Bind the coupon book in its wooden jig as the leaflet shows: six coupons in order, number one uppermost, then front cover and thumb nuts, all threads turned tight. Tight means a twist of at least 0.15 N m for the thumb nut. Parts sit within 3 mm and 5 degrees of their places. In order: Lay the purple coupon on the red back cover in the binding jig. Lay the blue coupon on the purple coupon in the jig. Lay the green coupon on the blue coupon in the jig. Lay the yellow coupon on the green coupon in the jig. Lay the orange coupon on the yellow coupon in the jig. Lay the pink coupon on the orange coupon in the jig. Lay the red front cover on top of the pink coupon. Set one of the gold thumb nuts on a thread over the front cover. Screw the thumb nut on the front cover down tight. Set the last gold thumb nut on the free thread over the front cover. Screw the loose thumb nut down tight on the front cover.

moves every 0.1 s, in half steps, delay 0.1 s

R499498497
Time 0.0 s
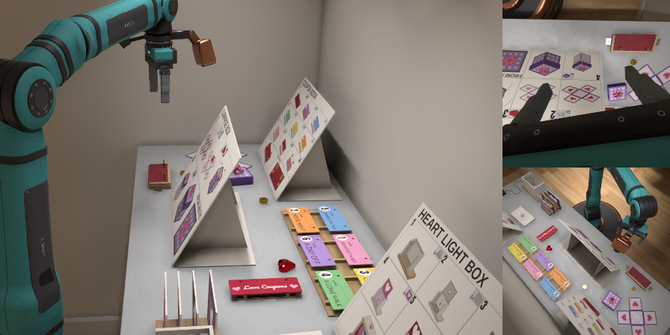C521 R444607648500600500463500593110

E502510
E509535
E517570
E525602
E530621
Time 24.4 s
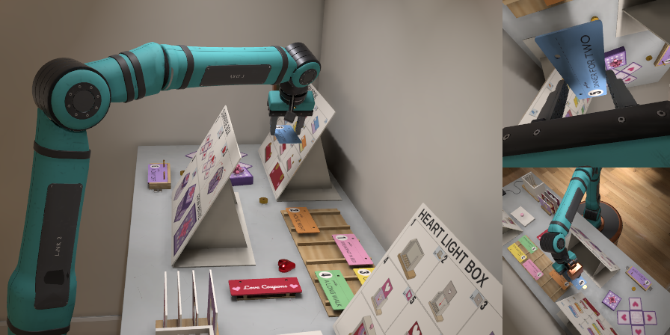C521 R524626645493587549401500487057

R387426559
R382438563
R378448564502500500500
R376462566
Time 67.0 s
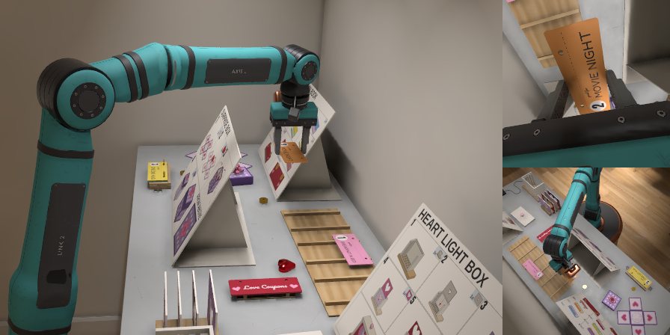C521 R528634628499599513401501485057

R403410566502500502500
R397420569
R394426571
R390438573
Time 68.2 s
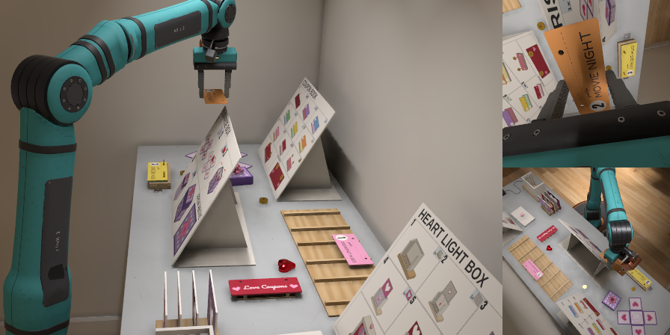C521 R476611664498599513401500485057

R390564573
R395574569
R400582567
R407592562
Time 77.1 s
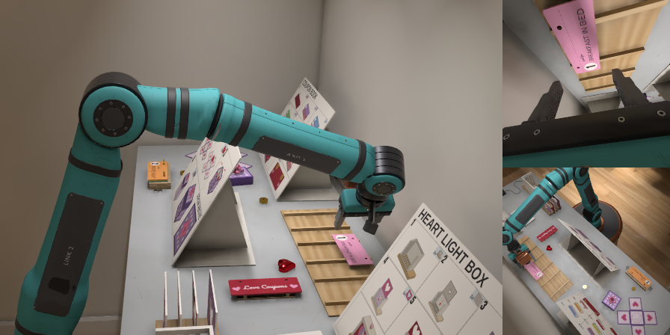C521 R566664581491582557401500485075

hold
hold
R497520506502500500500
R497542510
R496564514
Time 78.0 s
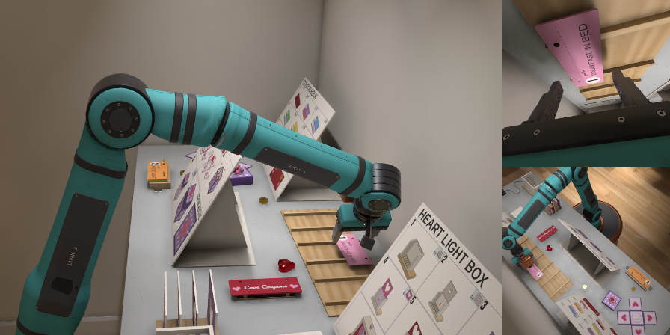C521 R565675583491581558401500485075

hold
hold
hold
R498498500500502498470
hold
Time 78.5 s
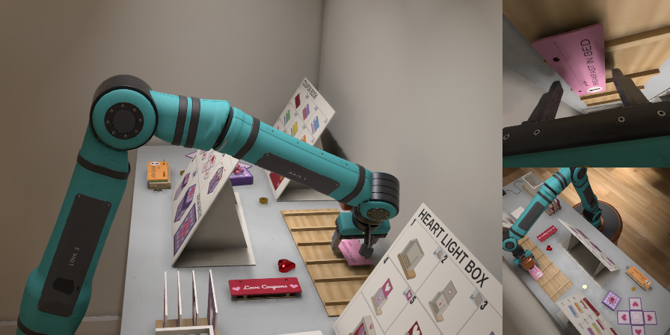C521 R565679583491581558401500485075

hold
R498498500500500500500
hold
hold
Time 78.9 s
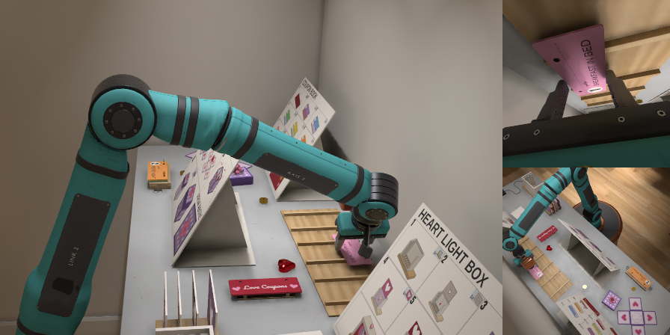C521 R565679583492581558401500486057

R498486500
R498468500
R493440503
R486410510
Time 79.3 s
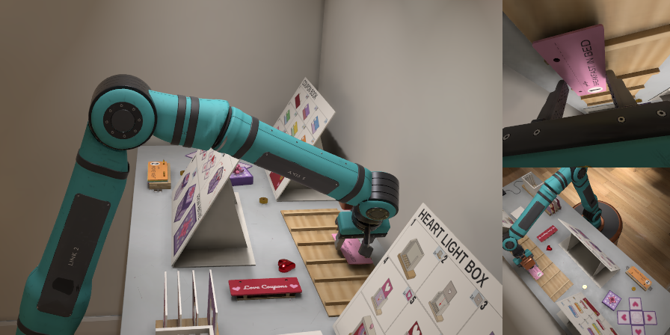C521 R565678583492581558401500486057

R472388522
R456378536
R440378548
R429386560
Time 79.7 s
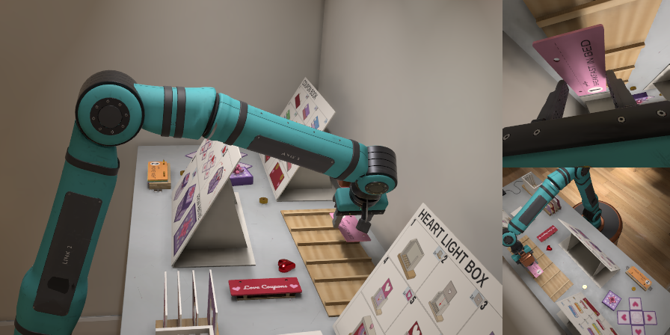C521 R562662586492581558401500486057

R419394567
R415402572
R408408575
R406414577
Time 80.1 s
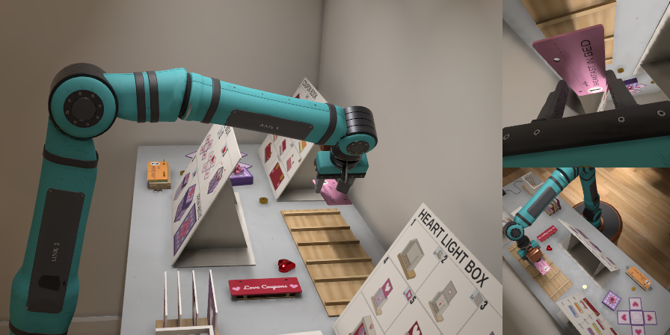C521 R551645596492581557401500486057

R404418579
R404418579
R403418581
R403418581
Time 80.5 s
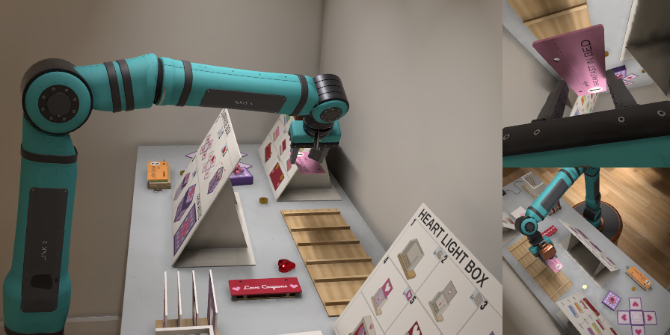C521 R536632609492581557401500486057

R401420581
R401424581
R397430582
R396438586
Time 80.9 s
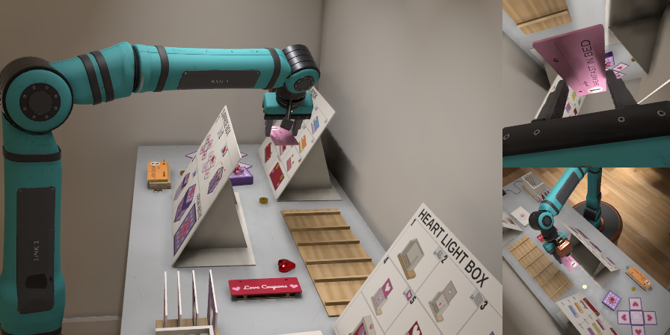C521 R520619622492582557401500486057

R392448587
R390456589
R388468591
R387478593
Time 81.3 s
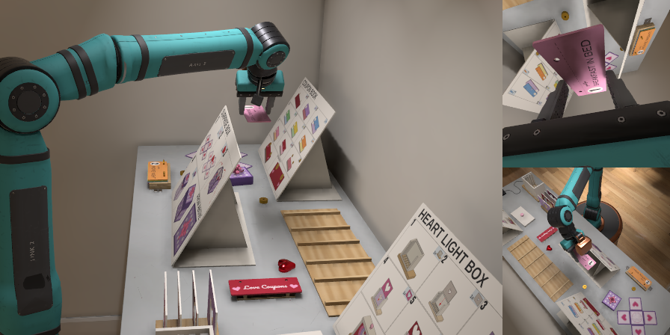C521 R503611636492582557401500486057

R386490593
R387500593
R387512593
R387520593
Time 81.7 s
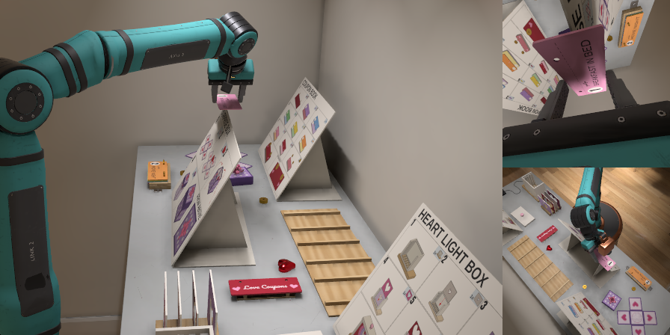C521 R486609651492582557401500486057

R388528591
R388532591
R390534589
R392540589
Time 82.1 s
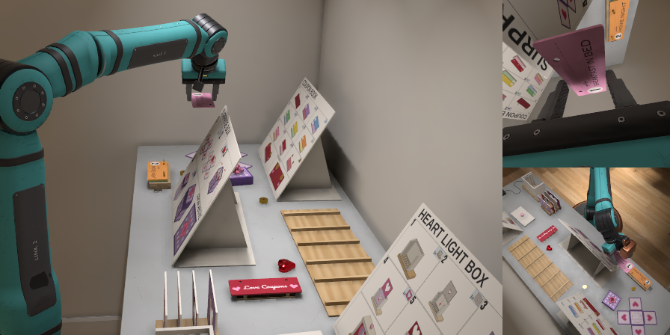C521 R468612666492581557401500486057

R394550588
R399562584500502500500
R406576577
R415590569
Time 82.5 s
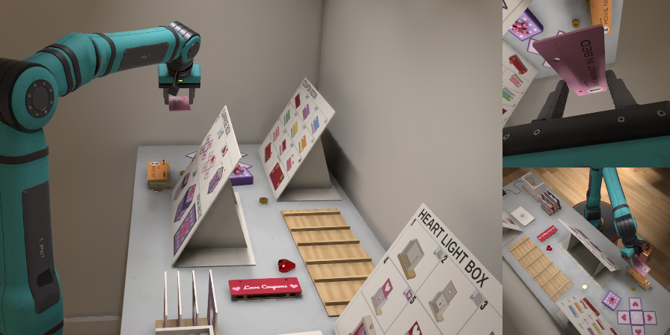C521 R451620681492582557401500486057

R428608557
R441622547
R455632532
R471640522
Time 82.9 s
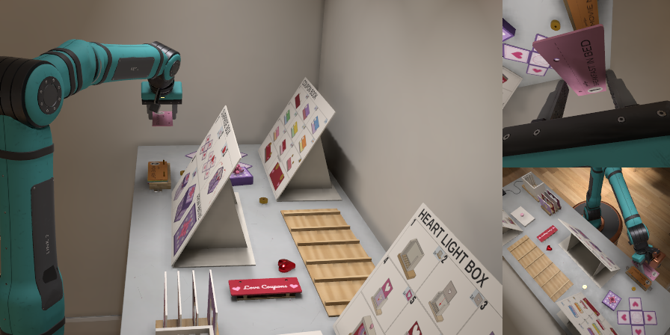C521 R438636691493582557401500487057

R482638512
R492630503
R496608497
R498582498
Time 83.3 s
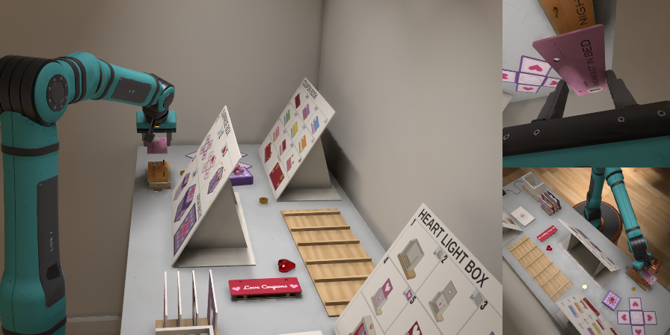C521 R435659695492582557401500487057

R498552498
hold
hold
hold
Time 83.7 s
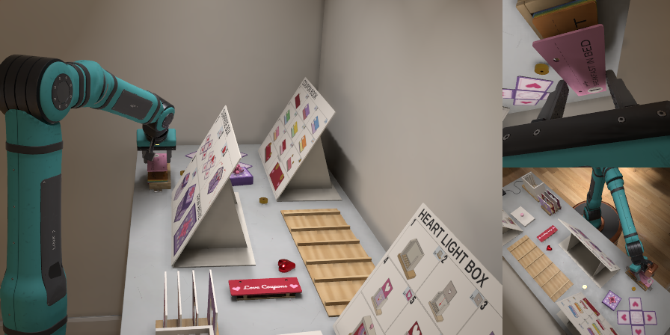C521 R435670695492581557401500487057

R500498498
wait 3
R501496496
hold
hold
R501498496
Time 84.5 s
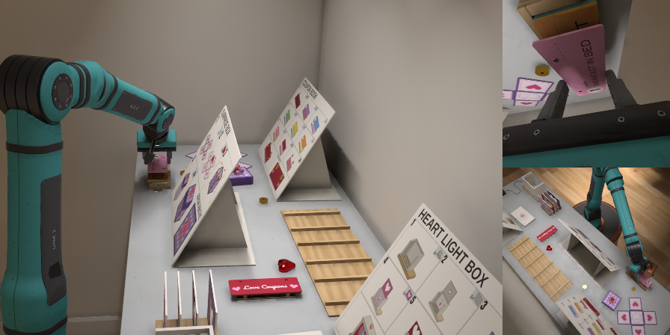C521 R435670694492582557401500487057

R499500496
R499504496502500500500
R499508496
R500510498
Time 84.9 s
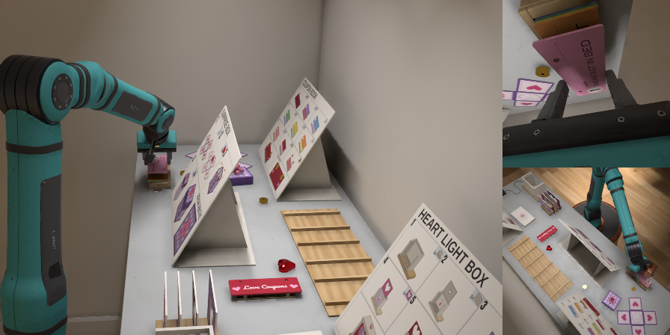C521 R435671694492581558401500487057

R500512498
R500512498
R498512498
R498508498
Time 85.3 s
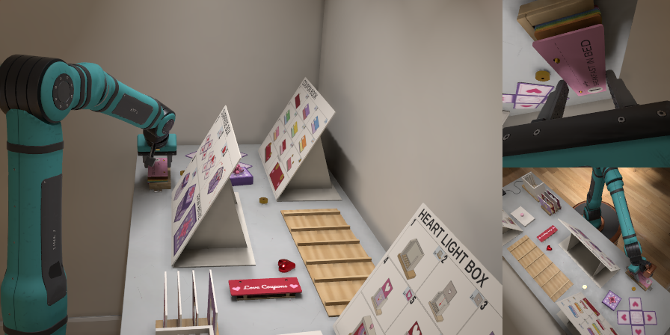C521 R435673694492581558401500487057

R498504498
R498500498500500500515
hold
hold
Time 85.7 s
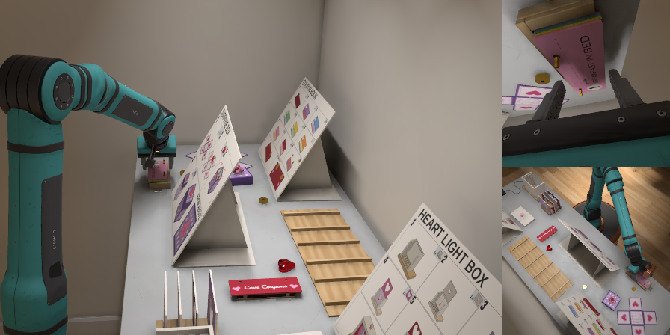C521 R435674694492581558401500487072

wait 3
R501474492
R502448482500504500500
R510424453500512500500
R516414421500520500500
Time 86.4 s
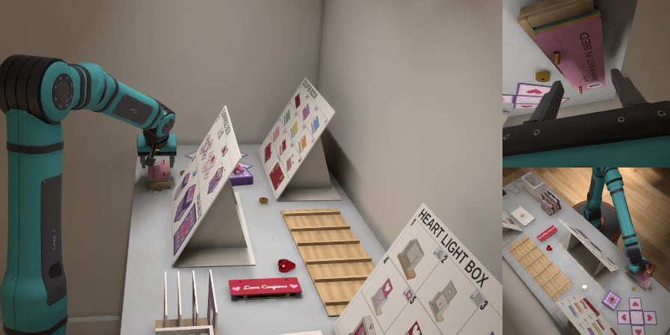C521 R435672693492581558401500487072

R523412394500526500500
R525416380500530500500
R526422375498532500500
R527426372498534500500
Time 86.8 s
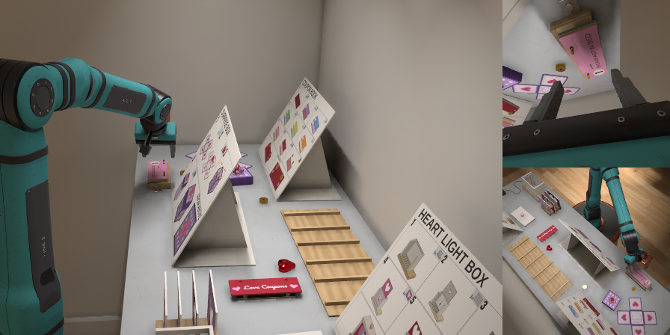C521 R438659679499581558400500499072

R529428371498534500500
R529428369498534500500
R529426369500534498500
R527428369498534498500
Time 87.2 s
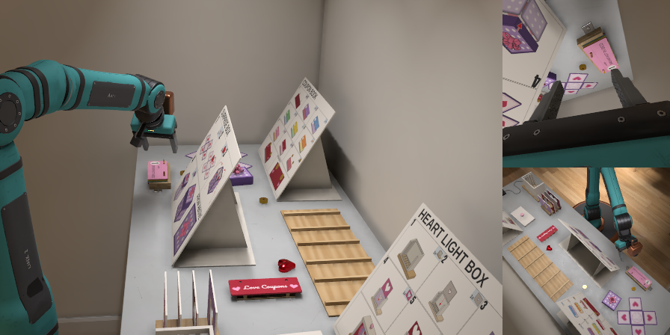C521 R443647659510581557402499518072

R528428369498534498500
R530428367498534501503
R532430367498534501500
R538434368498534501500
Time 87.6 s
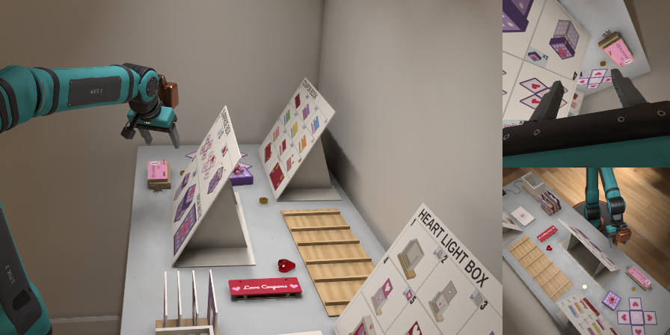C521 R447636638520582554407499536074

R543438368497536499500
R549440369497536499500
R556444369499538498500
R563448369499538498500
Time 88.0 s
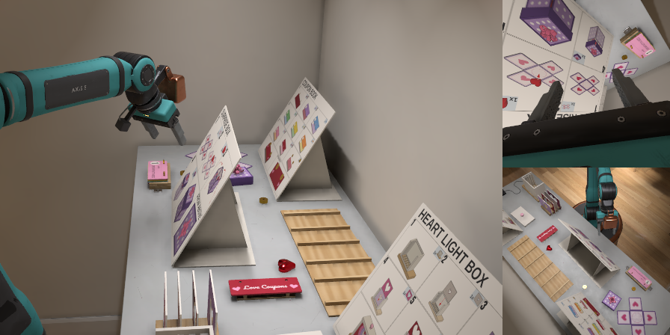C521 R454626617530582549415499553075

R569454372497538499500
R576458373497538500500
R582464377497538500500
R588468378497538500500
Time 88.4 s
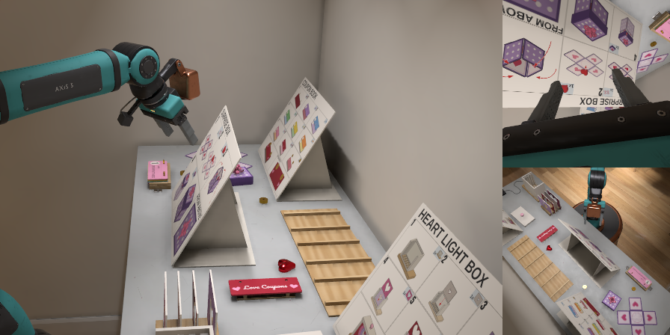C521 R465618597539582542428499569075

R592472380497540500500
R594476381497540500500
R597478380497540500500
R598480381498538499500
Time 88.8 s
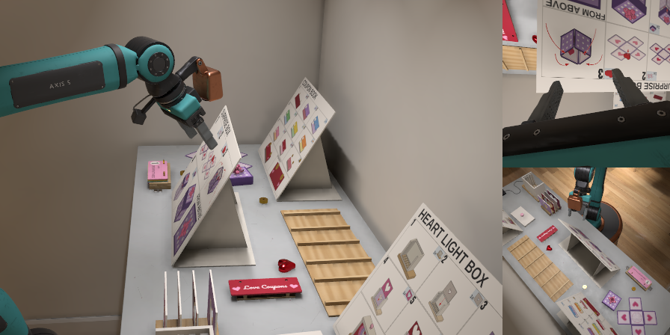C521 R479613578546583533444498583075

R601484381498538499500
R599496383496538498500
R597516385496538500500
R592536389496536498500
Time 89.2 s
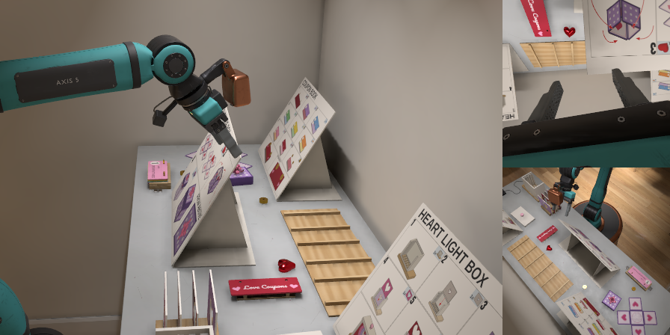C521 R494611559551583523462498592075

R582566400498532499500
R569592416498528499500
R551618437498522500500
R536634457498516500500
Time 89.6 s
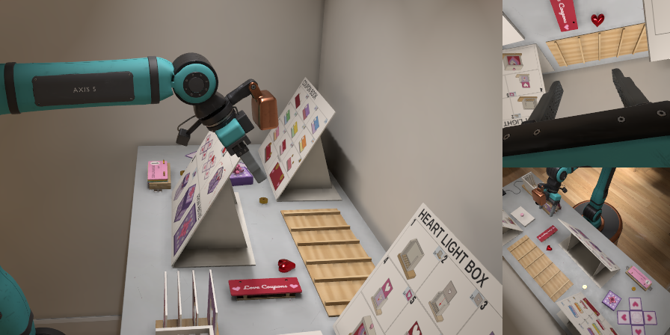C521 R508619543554583512479499598075

R519642475
R508644487
R503642494
R498634498
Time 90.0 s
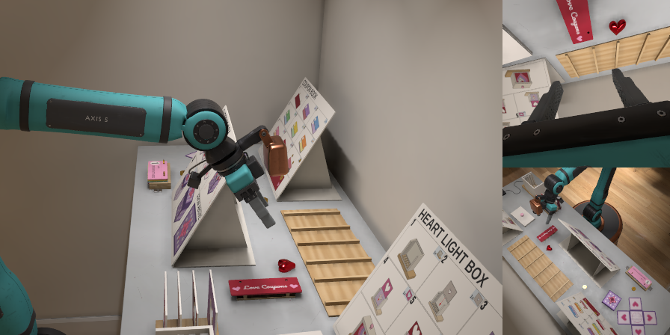C521 R513641537555583508486500599075

R498612500
R496584499
R496548499
hold
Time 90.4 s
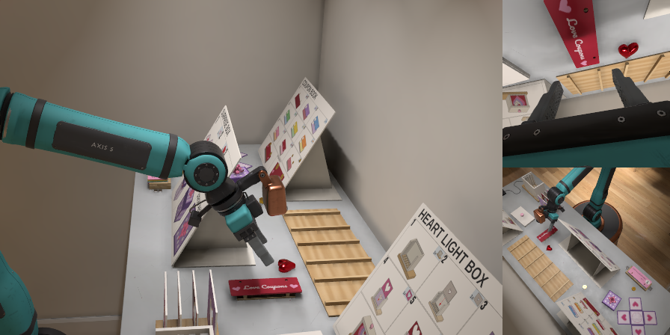C521 R513661537555583508486500599075

hold
R498500500
hold
hold
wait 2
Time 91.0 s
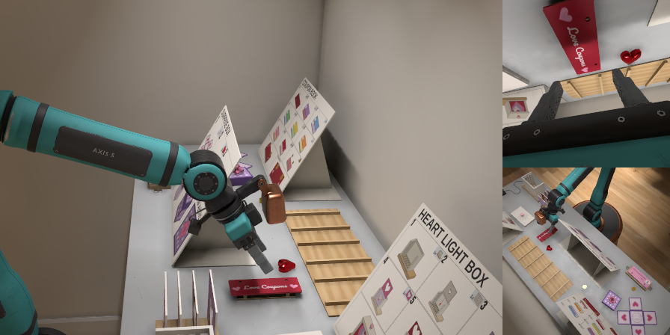C521 R513664537555583508486500599075

R498498500
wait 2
R502520500
R506544501
R508566501
R508570501
R504562501
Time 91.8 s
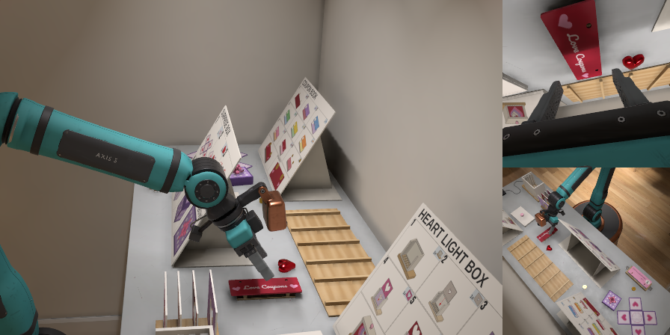C521 R513670537555583508486500599075

R500546500
R498528500
hold
hold
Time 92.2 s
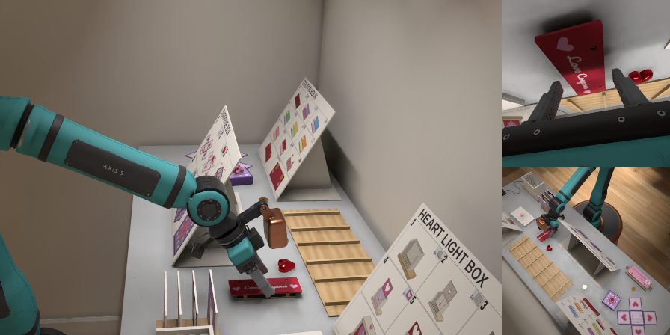C521 R514678537555583508486500599075

hold
R500498500500500500470
hold
hold
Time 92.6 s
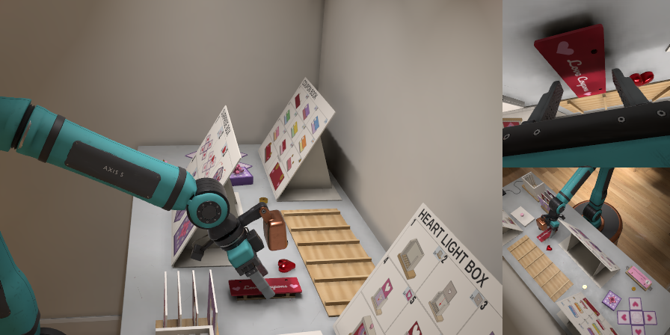C521 R514679537555583508486500599065

hold
R498494500
R498478500
R496456499500504500500
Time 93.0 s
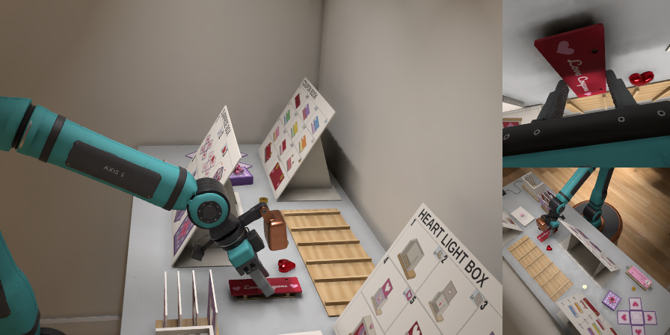C521 R514679537555583508486500599057

R484424502500512500500
R471398504500524500500
R455384507500536500500
R445384505500544500500
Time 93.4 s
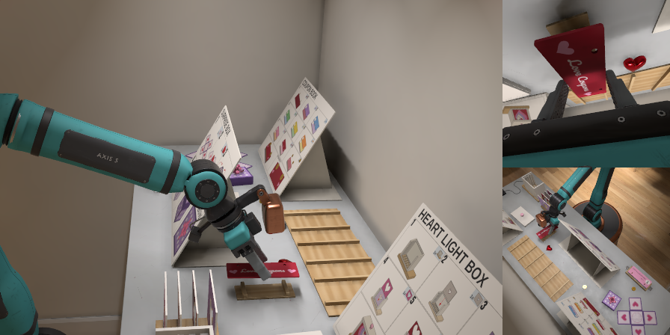C521 R512667538555583504494500600057

R440392506500548500500
R438400508500550500500
R436410508500552500500
R437420508498552500500
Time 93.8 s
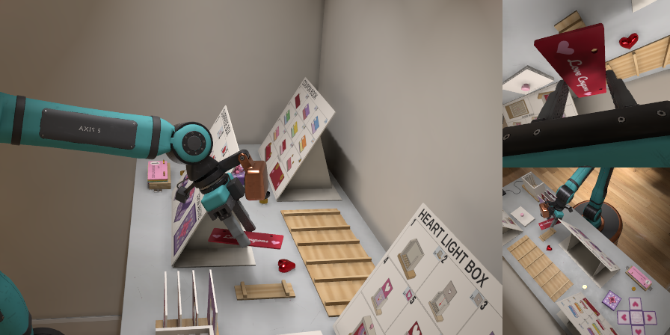C521 R502650539554583489520499598057

R436434509498552500500
R436448510498552501500
R435466511500552500500
R434480510500552500500
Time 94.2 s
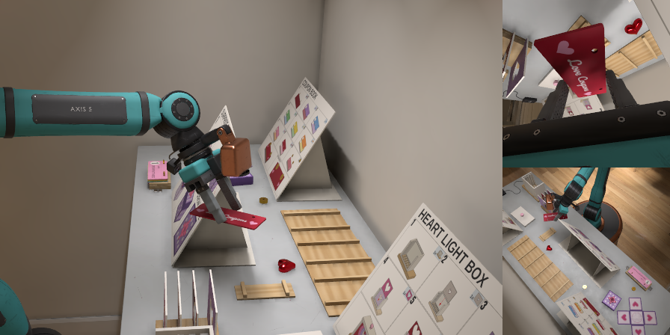C521 R492640540549583474547500588057

R433498511501552502500
R433512512499552503500
R433528512500552503500
R433542513500552503500
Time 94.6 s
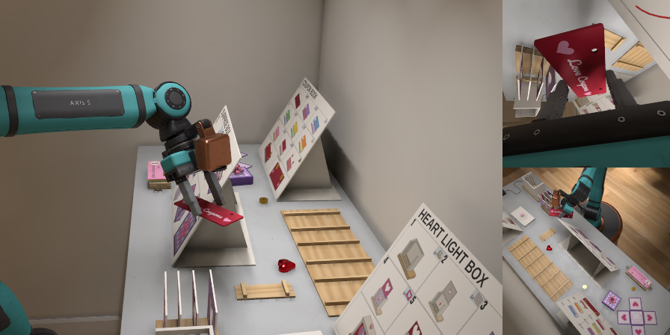C521 R482639542540583461570499571057

R430558513500552503500
R430570513500552503500
R429578514500550503500
R431582515501550503500
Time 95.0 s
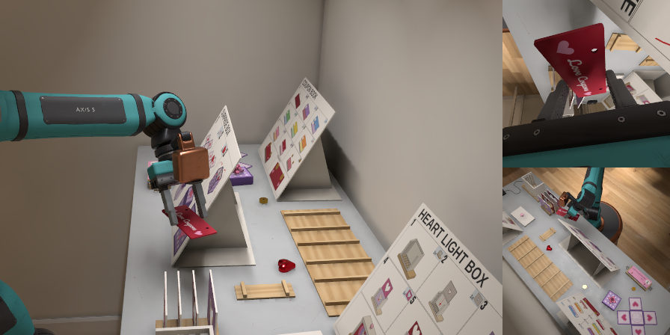C521 R471648544528583451588499548057

R432582515501548503500
R435578514501546503500
R447564511499538502500
R461546508499528502500
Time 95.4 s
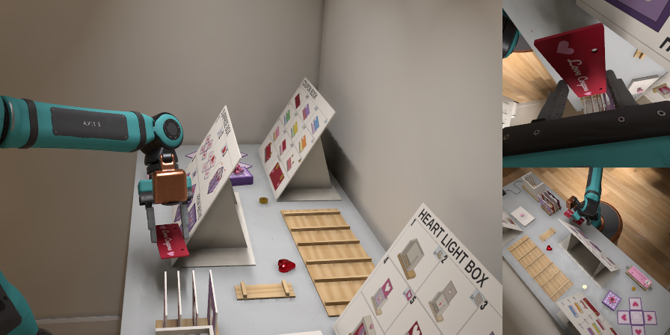C521 R461660546514583446597499524057

R476528505
R487512502502508502500
hold
hold
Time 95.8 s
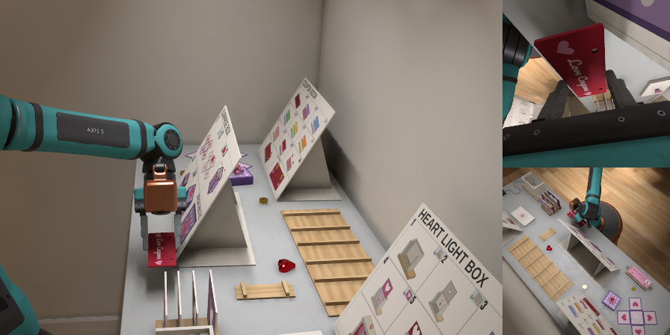C521 R457665547508583445599500514057

R498500500
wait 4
R500500500
hold
hold
B500502500
R498498500 B501507500
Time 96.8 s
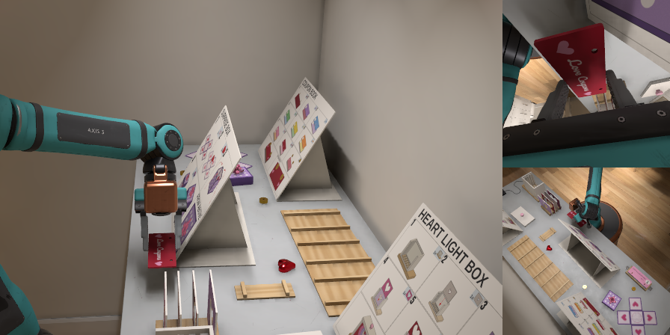C521 R457665547508583445599500514057

B502514500
B503522500
B505530500
B506538500
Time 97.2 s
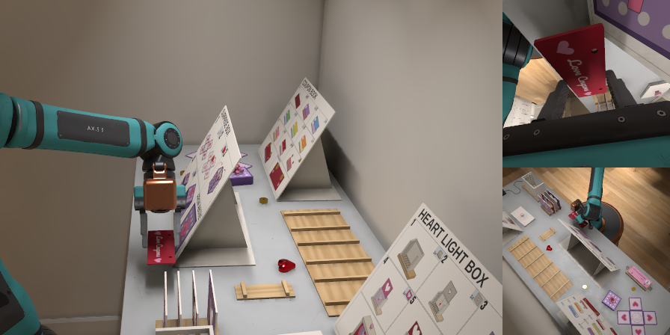C521 R456665552508583445599500514057

B507545500
B507551500
B508557500
B509562501
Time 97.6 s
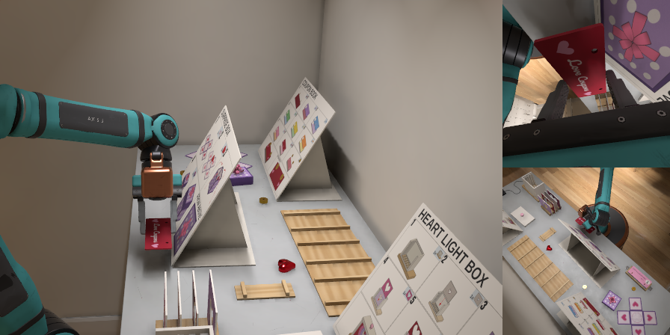C521 R452665569508583445599500514057

B510567501
B510570500
B510573500
B511575500
